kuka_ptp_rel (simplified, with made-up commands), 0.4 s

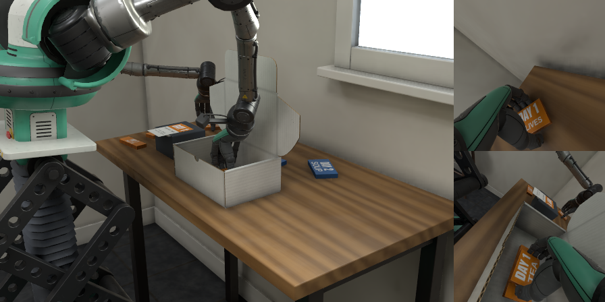R joints -52 144 13 115 -157 -15 -125, 383 -158 812, 0 0 -100, 17 99 0, 67, tips 16 6 125, 21 88 125, 4 89 126, -13 90 122, -27 85 109. L joints 60 30 -62 67 22 -88 96, 616 284 795, 0 0 -100, -46 -89 0, 61, tips 15 -7 125, 21 -82 125, 4 -83 125, -13 -85 122, -27 -85 109. Torso joints 265. Base. Camera -264 -1186 1298, 51 79 -33, 84 -55 -2

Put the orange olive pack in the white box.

R: PTP_REL {A1 -0.03, A2 -0.03, A3 -0.02, A4 -0.08, A5 -0.03, A6 -0.08, A7 0.00}
R: GRIP(89.3)
R: SET_thumb({thumb_x -0.1, thumb_y -11.1, thumb_z 0.0})
R: SET_index({index_x 0.0, index_y 10.6, index_z 0.0})
R: SET_middle({middle_x 0.0, middle_y 9.9, middle_z 0.0})
R: SET_ring({ring_x -0.1, ring_y 9.6, ring_z 0.0})
R: SET_little({little_x -0.2, little_y 9.9, little_z -3.0})
L: PTP_REL {A1 0.04, A2 -0.08, A3 -0.02, A4 -0.09, A5 -0.02, A6 -0.02, A7 -0.01}
L: GRIP(38.5)
L: SET_thumb({thumb_x 0.0, thumb_y -3.1, thumb_z 0.0})
L: SET_index({index_x 0.0, index_y 5.8, index_z 0.0})
L: SET_middle({middle_x 0.0, middle_y 5.5, middle_z 0.0})
L: SET_ring({ring_x 0.0, ring_y 5.8, ring_z 0.0})
L: SET_little({little_x 0.0, little_y 8.2, little_z 0.3})
